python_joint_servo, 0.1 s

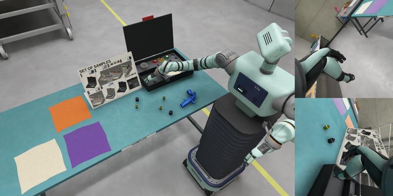R joints -3 46 19 111 52 -97 40, 377 -552 113, -11 -32 -94, 95 -31 -1, 46, tips 13 10 105, 18 69 105, 3 68 106. L joints 45 96 -23 144 102 -92 94, 359 271 304, 0 0 -100, -100 0 0, 50, tips 13 -8 105, 18 -71 105, 4 -71 105. Torso joints 320. Base. Camera 969 376 1180, -34 -57 -75, -85 52 0
right.servo_j([-0.055, 0.804, 0.333, 1.937, 0.908, -1.698, 0.690])
right.gripper.move(0.046)
right.move_thumb(0.013, 0.010, 0.105)
right.move_index(0.018, 0.069, 0.105)
right.move_middle(0.003, 0.068, 0.106)
left.servo_j([0.779, 1.677, -0.399, 2.510, 1.787, -1.605, 1.648])
left.gripper.move(0.050)
left.move_thumb(0.013, -0.008, 0.105)
left.move_index(0.018, -0.071, 0.105)
left.move_middle(0.004, -0.071, 0.105)
torso.move(0.320)
base.move(0.000, 0.000, 0.000)

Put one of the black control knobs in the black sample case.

right.servo_j([0.113, 0.774, 0.210, 1.824, 0.804, -1.735, 0.764])
right.move_middle(0.003, 0.068, 0.105)
left.servo_j([0.778, 1.678, -0.398, 2.509, 1.787, -1.602, 1.647])
left.move_index(0.018, -0.070, 0.105)
